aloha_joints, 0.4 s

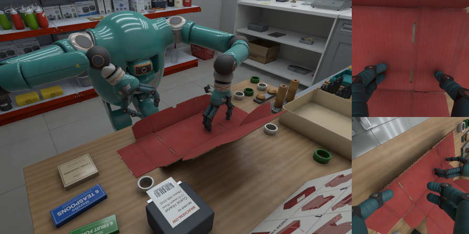R joints 77 86 -36 137 91 -63 12, 428 -133 911, 28 49 -83, 39 73 56, 59, tips 0 -39 137, 12 37 139, -12 37 138. L joints 100 50 -61 93 83 -95 -26, 546 110 818, 2 -1 -100, 0 100 -1, 93, tips 0 55 145, 12 -52 146, -12 -57 147. Torso joints 368. Base. Camera 1023 -424 1335, -67 47 -58, 58 82 -2
[1.743, 0.875, -1.071, 1.622, 1.441, -1.658, -0.460, 0.74, 0.000, 0.055, 0.145, 0.012, -0.052, 0.146, -0.012, -0.057, 0.147, 1.350, 1.492, -0.620, 2.399, 1.581, -1.105, 0.207, 0.47, 0.000, -0.039, 0.137, 0.012, 0.037, 0.139, -0.012, 0.037, 0.138, 0.368, 0.000, 0.000, 0.000]

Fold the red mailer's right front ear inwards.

[1.724, 0.873, -1.081, 1.619, 1.428, -1.639, -0.467, 0.73, 0.000, 0.055, 0.146, 0.012, -0.053, 0.147, -0.012, -0.057, 0.146, 1.079, 1.675, -0.575, 2.322, 1.777, -0.900, -0.289, 0.47, 0.000, -0.039, 0.137, 0.012, 0.037, 0.139, -0.012, 0.037, 0.138, 0.367, 0.000, 0.000, 0.000]
